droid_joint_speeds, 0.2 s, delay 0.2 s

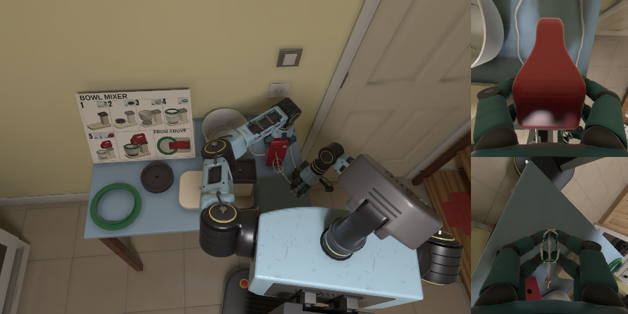R joints 35 20 -58 84 64 -84 -90, 395 -14 83, -25 33 -91, -69 60 41, 5, tips 18 -9 130, 19 12 130, -19 10 130, -19 -10 129. L joints 62 14 -72 63 56 -83 149, 568 82 144, 9 2 -100, 23 -97 0, 66, tips 19 40 131, 19 -42 131, -19 -42 131, -19 41 131. Torso joints 871. Base. Camera -142 207 1244, 49 2 -87, 12 -99 4

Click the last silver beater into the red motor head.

[-0.11, 0.04, 0.25, 0.25, 0.10, 0.05, 0.61, 1.00, 0.000, 0.000, 0.000, 0.000, -0.002, -0.006, 0.000, 0.000, 0.000, 0.000, 0.000, 0.000, 0.00, 0.00, 0.00, 0.00, 0.00, 0.00, 0.00, 0.54, 0.000, 0.000, 0.000, 0.000, 0.000, 0.000, 0.000, 0.000, 0.000, 0.000, 0.000, 0.000, 0.000, 0.000, 0.000, 0.00]
